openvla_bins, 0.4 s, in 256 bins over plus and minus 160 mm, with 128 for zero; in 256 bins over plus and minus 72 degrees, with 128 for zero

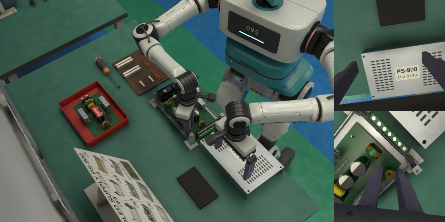R 84 56 1446, 8 57 81, -35 78 -52, 26. L 209 157 1219, 8 57 81, -57 -64 51, 128. Base. Camera 1267, -8 -58 -81

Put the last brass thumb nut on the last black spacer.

124 110 111 127 123 122 53 128 128 128 128 128 128 254 128 128 128
